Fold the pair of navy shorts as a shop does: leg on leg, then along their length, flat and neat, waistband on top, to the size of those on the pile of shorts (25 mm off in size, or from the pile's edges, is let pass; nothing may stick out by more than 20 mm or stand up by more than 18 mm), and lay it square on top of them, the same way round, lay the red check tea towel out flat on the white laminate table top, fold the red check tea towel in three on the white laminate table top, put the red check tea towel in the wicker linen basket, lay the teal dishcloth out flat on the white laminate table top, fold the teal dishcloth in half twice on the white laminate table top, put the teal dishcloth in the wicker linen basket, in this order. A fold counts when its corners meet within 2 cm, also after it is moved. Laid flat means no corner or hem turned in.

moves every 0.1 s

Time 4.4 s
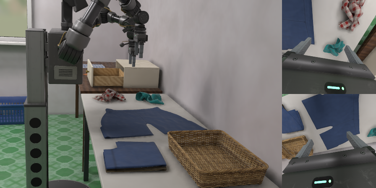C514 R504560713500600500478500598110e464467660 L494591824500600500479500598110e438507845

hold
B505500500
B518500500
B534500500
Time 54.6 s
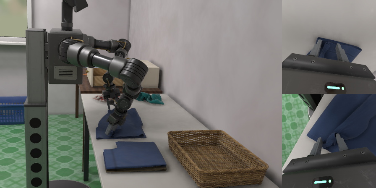C514 R471659664464590525552497585045e500562595 L468658773516599505595483526047e476561820

R494501497498503503497 L495501497498501506497
R493500496499502502500 L494501497499501505500
R493500495499501501496 L493501498499500504500
R491500494 L492500497499500504500
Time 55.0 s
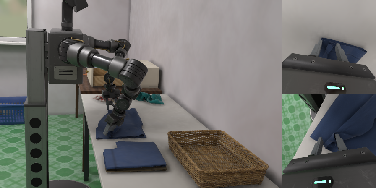C514 R469660662462589524554500584041e500563594 L465659772509600503596490526044e475561821

R489500493 L492500497499501504497
R488501492 L491500497499501504500
R488501491 L491501497499500504500
R488500491e490506487 L491501497499500504500
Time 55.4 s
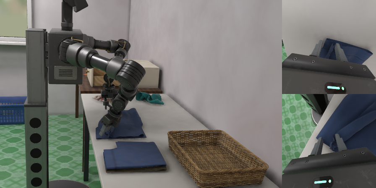C514 R463660658462589524554500584041e497564591 L461659771503600502597497525041e475562822

R489500492e490507488 L491500497498500504500
R490500493e491507491 L490500498498500505500
R491499494e491506490 L491500498499500505500
R491499494e492504491 L492500498499500504500
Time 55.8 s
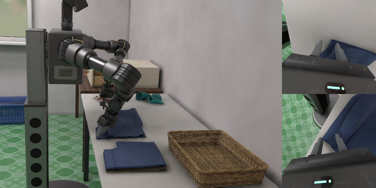C514 R459660655462589524554500584041e493567586 L457659770496600500597504525041e474562823

R491500493e494501493 L492500498499500504500
R492500494 L491500498499500504500
R493499495 L492500499499500504500
R493499496 L493500499499500504500e500498500
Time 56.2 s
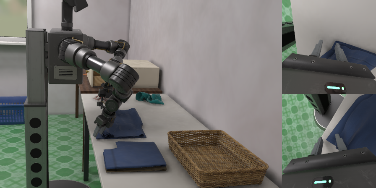C514 R456660653462589524554500584041e491567583 L454659769491600498596509525041e474563823

R493500496 L493499498499500503500
R494500496 L494499498500500503500
R495499496 L495499499500500503500
L497500499
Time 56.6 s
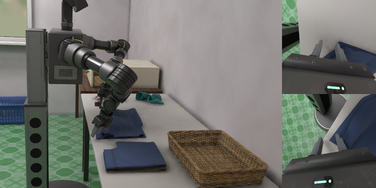C514 R454659652462589524554500584041e489568582 L452659769487599498596513525041e474562823

hold
R500500500
hold
R500498500500500500494
R503489500498504500500
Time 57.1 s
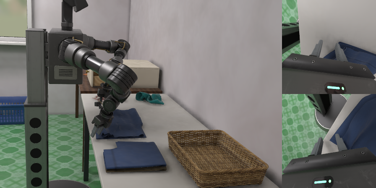C514 R454659651462589524554500584041e489567581 L452659768486599498596514525041e474562823

R506479500495508499488
R506477500494510499500
R505481502495508500500e512475508
R506483502496508500495e523456522 Le500500500
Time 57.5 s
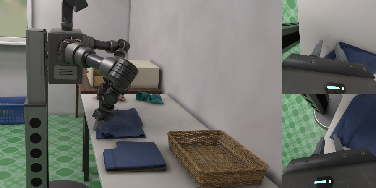C514 R456651652465591522564506577029e491560582 L451659768486599498596514525041e474562823

R509487501494510499500e529446535
R513492501492513499500e523458532
R514496503491515499500
R513499504491515498496
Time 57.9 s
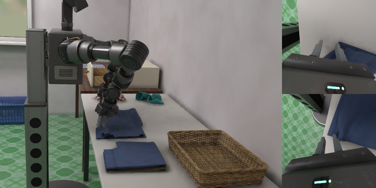C514 R460647652470593519575511565024e501543595 L452659769486599498596514525041e474562823

R513500506490515497500
R513500510490515497500
R514500514491515498500e514500531 L500500501
R514501515491515498496e512504526
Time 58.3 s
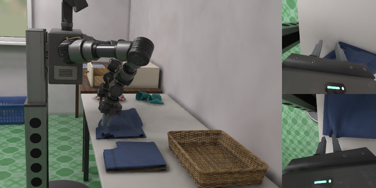C514 R466647656477597510589517542020e507541607 L452659769486599498596514525041e474562823

R514501516491515497500e513503530
R514501516491514497500e512504532
R514501518492514498500e509506530
R514501519492513498497e508507529
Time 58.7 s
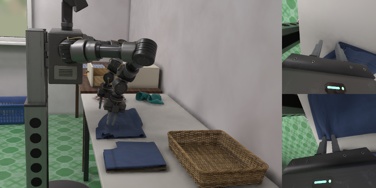C514 R473647663481598502596518520016e512543619 L452659768486599498596514525041e474562823

R513501518493512498500e507505526
R511501517494510498500e505508524
R507501511496507499500e503506514
Re501502505
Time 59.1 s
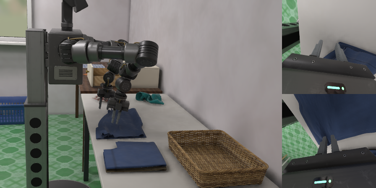C514 R477648670483598496598517504013e515546629 L451659769486599498596514525041e474563823

hold
R500500499
hold
R502501498501499499500e499505492
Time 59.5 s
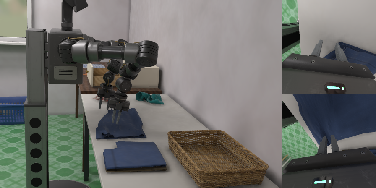C514 R477648670483598496598517504013e515545629 L452659768486599498596514525041e474562823

R504502495502497498497e498507485
R506503492504496497500e496506480
R506504491504496496500e495507477
R506507490505496496500e494509476
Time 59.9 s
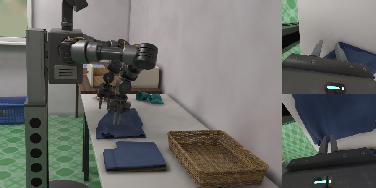C514 R480649668486599499599514508010e513548621 L452659768486599498596514525041e474562823

R506509491506496496500
R506510492506495495500e490517470
R504514492506495495497e487526468
R503514494506495495500
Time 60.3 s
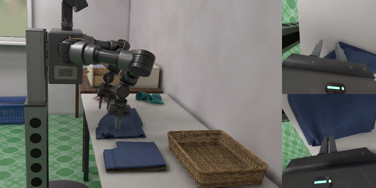C514 R482653664493600507599506516005e509555609 L452659769486599498596514525041e474562823

R502514495506495496500
R500514497504497499500
R498515497501499502500
R496515498499500503500
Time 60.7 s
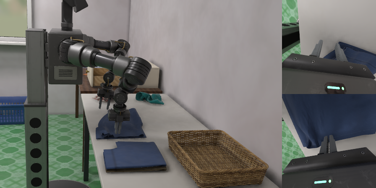C514 R482660662495599513598502522005e504562602 L452659768486599498596514525041e474562823

R496513498499500503509
R496508498
R494502498500500500518
R494500499
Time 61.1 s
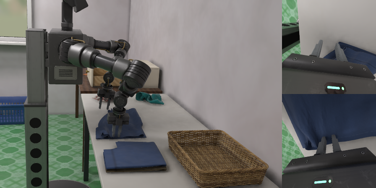C514 R480663661492599512597505522019e504565601 L452659769486599498596514525041e474562823

R495500499500500500510
R495500499500500500500
R495500499501500499510
R494500498
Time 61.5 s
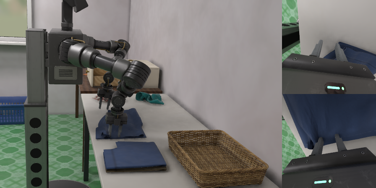C514 R478663661493599513598504522042e504566601 L452659769486599498596514525041e474562823

R494500498500500499509
R494501499
R494501499500500499510
R494500499
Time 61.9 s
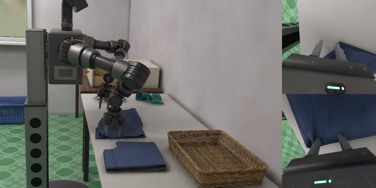C514 R476663660495599513598503522057e503567601 L452659768486599498596514525041e474562823

R494500498500500500510
R495501498
R495501499500500500510
R494500499
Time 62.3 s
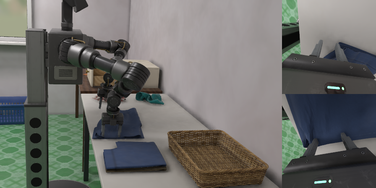C514 R474663660495599513598502522076e503568601 L452659768486599498596514525041e474562823

R493500498500500500510
R494501498
R494501499500500500510
R494500499
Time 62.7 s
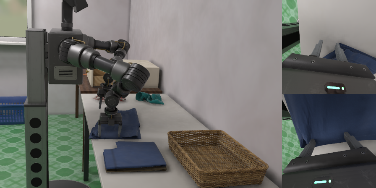C514 R471663659496599513598501521097e503569601 L452659768486599498596514525041e474562823

R494500499500500500511
R494500499
R495500499
R497501499
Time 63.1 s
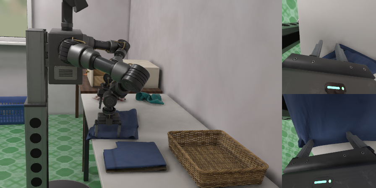C514 R469663659496599513598501521108e503570601 L452659769486599498596514525041e474562823

hold
R499500500
hold
hold
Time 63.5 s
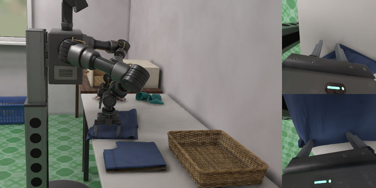C514 R468663658496599513598501521108e503570601 L452659769486599498596514525041e474562823

R500501500497499500500
R500502500495499500500
R500502500494500501500
R500502500494500501500
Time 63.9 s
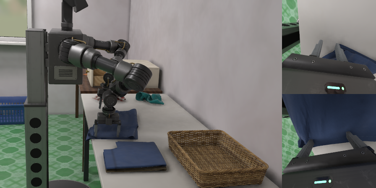C514 R468663659496600508598502521108e506570608 L452659769486599498596514525041e474562823

hold
hold
hold
R502502500499499501500
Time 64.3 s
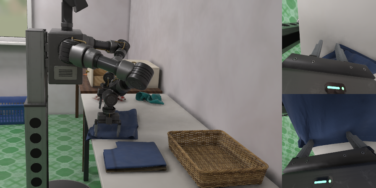C514 R468664658496600505598503521108e508569612 L451659768486599498596514525041e474562823

R505502501
R509502502500498501500
R512502503500497501500
R513502503500497501500
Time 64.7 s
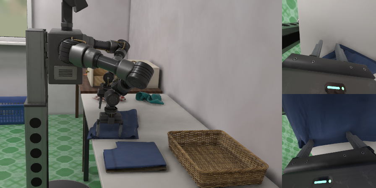C514 R472663659496600504597503524108e508568612 L451659769487599498596514525041e474562823

R514502503500497501500
R515502504500497501500
R516502504500496501500
R516502504500496501500
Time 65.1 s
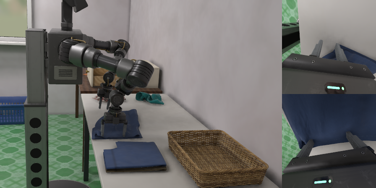C514 R477663661496600504596503529108e508566611 L451659769487599498596514525041e474562823

R516502504500497501500
R515502503500497501500
R513502503500497501500
R510502502
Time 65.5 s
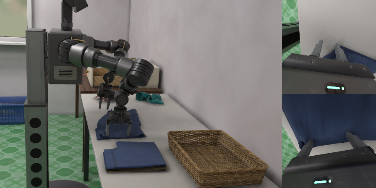C514 R483663662495600504594503533108e508564610 L451659769487599498596514525041e474562823

R508502502500499501500
hold
R502502500
hold
hold
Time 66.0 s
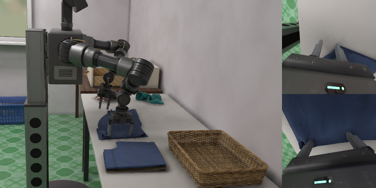C514 R485663662495600504594503535108e508564610 L451659768487599498596514525041e474562823

R499498500500500501490
R498494499500500501490
R497493499499500501490
R496494499499500501483
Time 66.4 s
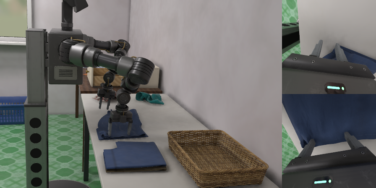C514 R484661662494600503594504535090e509563610 L452659768486599498596514525041e474562823

R495496500500500501500
R494498499500499502486
R494499498500499503500
R493499498500499504488
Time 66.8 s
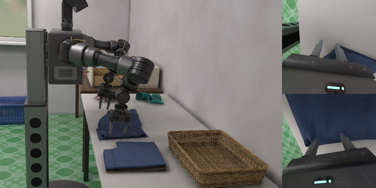C514 R482660662491600503593507536063e509562610 L452659768486599498596514525041e474562823

R493499498501499504500
R493500498501499503488
R493500498500500503500
R494500499500500503488
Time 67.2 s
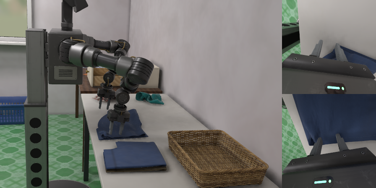C514 R479660661486599504592512537039e508562608 L452659768486599498596514525041e474562823

R495499499500499503500
R495500499500499503495
R496501499
R497502499500500501500
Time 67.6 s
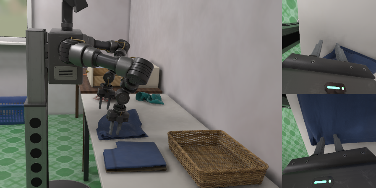C514 R477660661483598504592514538029e507563608 L452659768486599498596514525041e474562823

R498504499
R498506500500500501497
R499508500
R499509500
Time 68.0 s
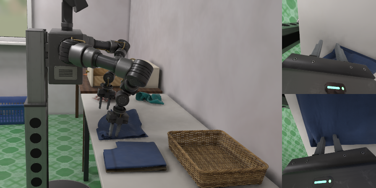C514 R477663660482598504591515538026e507565607 L452659768486599498596514525041e474562823

hold
R498504499500500499509
R497504499501500499500
R496503498501500498517
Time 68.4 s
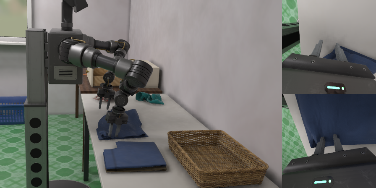C514 R476663660484599505592513538035e507566607 L451659769486599498596514525041e474562823

R495503498501500498500
R495504498501500498510
R494504497
R495504498501500499509
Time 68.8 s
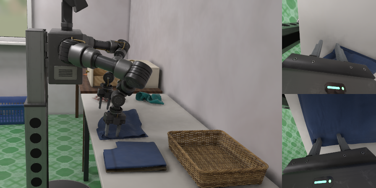C514 R474663659488599506592509538056e506567606 L451659769486599498596514525041e474562823

R494503497
R495504498500500500509
R494503497500500500500
R495503498500500500509
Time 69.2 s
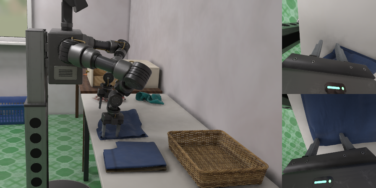C514 R472663659490599507592507538073e505568605 L451659769486599498596514525041e474562823

R495503497500500500500
R496503498500500500509
R494503497
R495503498500500501509
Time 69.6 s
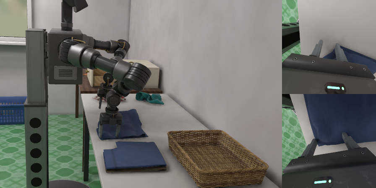C514 R471663658492599507592505538084e505569604 L451659769487599498596514525041e474562823

R494503497500500501500e499501501
R495503498500500500508
R495503498
R495503498500500501509
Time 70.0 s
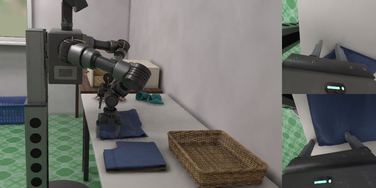C514 R469663657493599508592504538106e505569604 L451659769486599498596514525041e474562823

R494502497
R495503498
R496502498
hold
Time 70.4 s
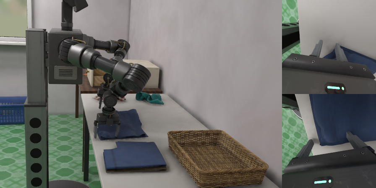C514 R467663657493599508592503538108e504570603 L451659769486599498596514525041e474562823

hold
hold
B500500504
B500500517
B500500536
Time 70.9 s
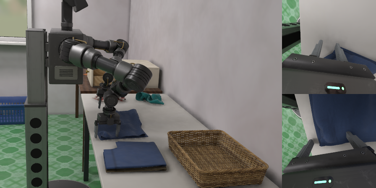C514 R468663658493599508591503541108e506570605 L450659770487599497595514528041e472562824

R500502502 B500500552
B500500561
L499500502 B500500562
B500500556
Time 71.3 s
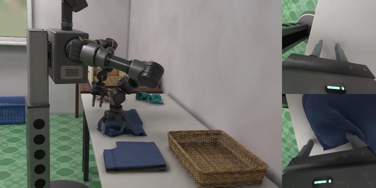C514 R476663674492599506583504556108e521570626 L437659780487599495589514544041e451562836

L500500499 B500500545
L501500499 B500500528
B500500511
R500503499 L502500499
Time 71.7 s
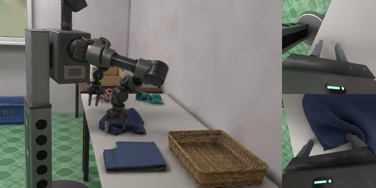C514 R478663680491599506578504562108e528570639 L432659783488599494585514551041e438562842

hold
hold
hold
R500500500500500500500
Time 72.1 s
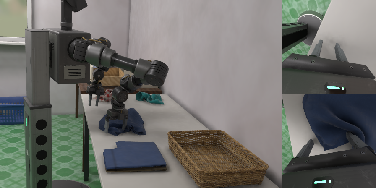C514 R478663680491599506578503562108e528570638 L432659783488599494585514550041e439562841

R501500503500502500497 L502500499500502500500
R502499511498507501500 L505499498501506499500
R504498518497511501495 L508498498501510498500
R504497523497513501500 L509499498501513498500
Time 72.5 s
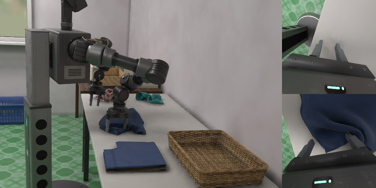C514 R479663685492600505585504553103e529569645 L434658782489599496590512541041e441562839

R504497524497514501497 L510499498502514498500
R505496524497515501500 L510498497502514498500
R505496525497516501497 L511498496502515498503
R505496527497516501500 L512498496502516498500
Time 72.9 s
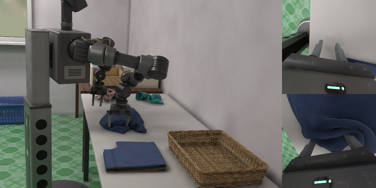C514 R481661695491600503595508532097e531566657 L439658780491600501598508521041e446561834

R505496528497516501495 L512498497502516498504
R505496528496517501500 L512498496502516498500
R505496529496518501497e498490529 L512498495502516498500
R505496530497518501500 L513498495502517498500
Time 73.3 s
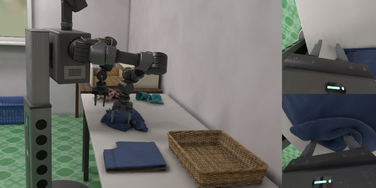C514 R483659707489599499599511506089e530562670 L444657779495600506600505497045e451559829

R505496529497518501497 L513498496502518497500
R506496530496518501500 L513498496502518497500e509495489
R506495531496519501496 L514498495502518498504e510493487
R506495531496519501500 L514498496502518498500
